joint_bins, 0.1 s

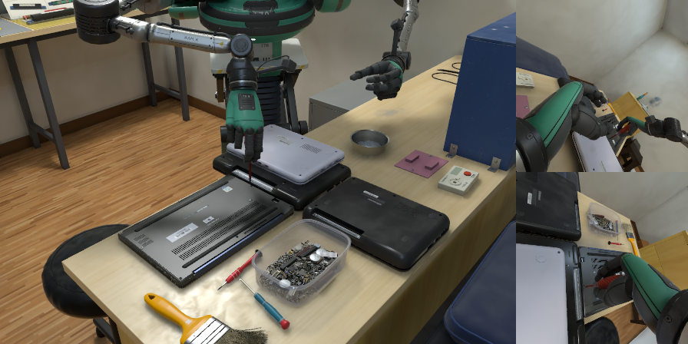R joints 92 38 -98 113 48 -77 78, 489 -72 100, -9 -10 -99, 99 5 -9, 9, tips 16 33 124, 24 58 125, 6 56 125, -10 43 56, -22 42 51. L joints -66 59 31 138 41 22 95, 363 211 207, 36 -93 -2, -93 -36 -3, 42, tips 15 -18 124, 23 -75 126, 6 -75 125, -10 -40 66, -21 -39 60. Torso joints 228. Base. Camera 1373 -137 584, -85 8 -51, 11 99 -2

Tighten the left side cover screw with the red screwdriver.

133 136 124 127 144 155 81 2 128 128 128 128 128 128 128 128 128 128 128 128 128 128 128 128 128 128 128 128 128 128 112 128 128 128 128 128 128 128 128 128 128 128 128 128 128 128 128 128 128 128
